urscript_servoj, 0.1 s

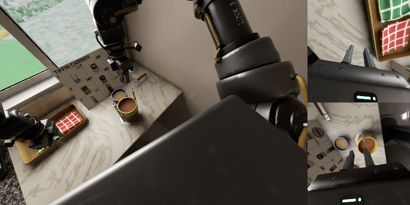R joints 119 13 -109 104 -71 25 80, 495 -97 292, 0 0 -100, -98 -18 0, 28. L joints 102 44 -121 118 -66 -3 60, 449 311 113, 0 0 -100, 98 -20 0, 30. Torso joints 851. Base. Camera 111 -35 648, 47 -27 -84, -50 -87 0
servoj([2.0842, 0.2252, -1.9091, 1.8105, -1.2416, 0.4346, 1.3922]) # right
rq_move(190) # right
servoj([1.7830, 0.7639, -2.1190, 2.0590, -1.1486, -0.0487, 1.0461]) # left
rq_move(185) # left
set_torso([0.851])
set_base([0.000, 0.000, 0.0000])

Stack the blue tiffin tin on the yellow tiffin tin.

servoj([2.0846, 0.2247, -1.9082, 1.8122, -1.2418, 0.4338, 1.3945]) # right
servoj([1.7829, 0.7671, -2.1195, 2.0618, -1.1483, -0.0508, 1.0456]) # left
set_base([0.000, 0.000, 0.1160])
